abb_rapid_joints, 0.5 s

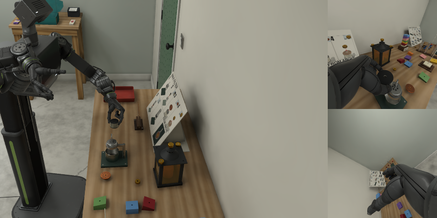R joints 54 130 -21 134 -117 69 -4, 367 -482 579, 99 -12 -7, -14 -94 -32, 81, tips 13 -10 103, 18 89 104, 3 90 105, -11 90 102, -24 88 86. L joints 46 7 -59 103 27 -66 81, 485 -170 201, -8 -68 -73, -99 12 0, 22, tips 12 -14 104, 13 -61 105, 6 -38 53, -9 -36 47, -18 -35 43. Torso joints 830. Base. Camera 762 -1342 1096, -3 83 -56, 99 9 7
T_ROB_R: MoveAbsJ [54.0,129.7,-20.6,134.2,-116.5,69.0,-3.7], vmax, fine, tool0;
T_ROB_R: g_MoveTo 80.6;
T_ROB_R: Set_thumb [12.5,-10.4,103.3];
T_ROB_R: Set_index [17.8,89.0,104.3];
T_ROB_R: Set_middle [3.3,89.6,105.3];
T_ROB_R: Set_ring [-10.6,89.9,102.2];
T_ROB_R: Set_little [-23.6,87.9,85.7];
T_ROB_L: MoveAbsJ [46.2,7.1,-58.6,102.9,26.8,-65.9,80.7], vmax, fine, tool0;
T_ROB_L: g_MoveTo 22.4;
T_ROB_L: Set_thumb [12.4,-14.2,104.5];
T_ROB_L: Set_index [13.0,-60.8,105.4];
T_ROB_L: Set_middle [5.5,-37.6,53.1];
T_ROB_L: Set_ring [-8.6,-35.7,47.0];
T_ROB_L: Set_little [-18.3,-34.9,43.0];
Set_torso [830.3];
Set_base [0.0,0.0,0.0];

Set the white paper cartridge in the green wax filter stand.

T_ROB_R: MoveAbsJ [54.1,129.7,-20.8,134.1,-116.6,68.9,-3.8], vmax, fine, tool0;
T_ROB_L: MoveAbsJ [47.1,0.2,-60.4,96.5,23.5,-65.5,81.9], vmax, fine, tool0;
T_ROB_L: g_MoveTo 7.2;
T_ROB_L: Set_thumb [13.5,-31.2,100.7];
T_ROB_L: Set_index [14.7,-45.6,102.3];
T_ROB_L: Set_ring [-9.1,-36.1,46.5];
T_ROB_L: Set_little [-17.8,-34.1,43.6];
